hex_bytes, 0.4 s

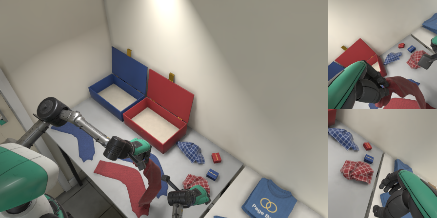R 116 1049 456, 0 100 0, 79 0 61, 40, tips 15 19 124, 21 74 125, 4 74 125, -13 74 122, -28 77 109. L -90 881 548, 0 100 1, -64 1 -77, 0, tips 15 -38 125, 22 -52 126, 1 -50 126, -12 -47 122, -28 -49 109. Base. Camera 1205, -1 73 69, 100 1 0

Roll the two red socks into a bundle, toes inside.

80080080080080080094D80080080080080080080080080080080080080080080072D7F08E77F07E97E2FFF800800800800800800800800800800800800800800800800800800
